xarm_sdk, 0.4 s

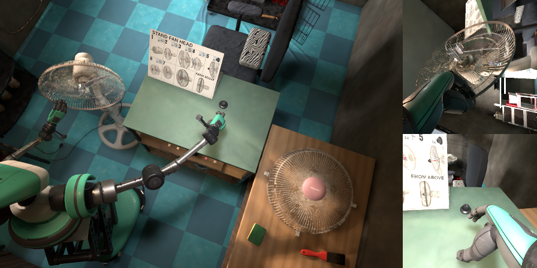R 451 -818 866, 38 25 -89, 57 -82 1, 78, tips 15 0 124, 23 93 126, 6 94 125, -10 40 66, -21 39 59. L 693 73 728, 98 -2 -21, -10 81 -57, 0, tips 15 -41 124, 20 -54 125, 4 -58 123, -12 -56 120, -27 -56 108. Base. Camera -33 -715 2259, 28 -3 -96, -10 -100 0
right.set_servo_cartesian([450.6, -818.0, 866.0, 179.2, -26.7, 35.0])
right.set_gripper_position(691)
right.move_thumb(14.8, 0.4, 124.5)
right.move_index(23.4, 93.4, 125.7)
right.move_middle(6.0, 93.6, 125.3)
right.move_ring(-9.9, 40.1, 66.1)
right.move_little(-21.5, 39.3, 59.3)
left.set_servo_cartesian([692.8, 72.6, 728.0, -109.8, 52.4, -107.3])
left.set_gripper_position(0)
left.move_thumb(14.6, -41.4, 124.2)
left.move_index(20.5, -53.5, 124.8)
left.move_middle(4.3, -57.8, 123.2)
left.move_ring(-12.0, -56.2, 119.9)
left.move_little(-26.7, -56.1, 108.4)
base.move(0.0, 0.0, 0.0)

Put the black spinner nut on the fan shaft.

right.set_servo_cartesian([450.0, -818.1, 866.3, 179.2, -26.8, 35.0])
right.set_gripper_position(688)
right.move_thumb(15.4, 1.1, 124.0)
right.move_middle(5.9, 93.3, 125.8)
right.move_ring(-10.0, 40.6, 66.0)
right.move_little(-21.3, 39.4, 59.4)
left.set_servo_cartesian([680.1, 88.6, 728.6, -110.1, 52.3, -107.4])
left.move_thumb(20.8, -70.5, 110.0)
left.move_index(19.6, -33.7, 114.9)
left.move_middle(4.6, -55.9, 122.0)
left.move_ring(-11.8, -55.8, 119.7)
left.move_little(-26.8, -56.0, 108.3)
base.move(10.8, -14.2, 0.0)
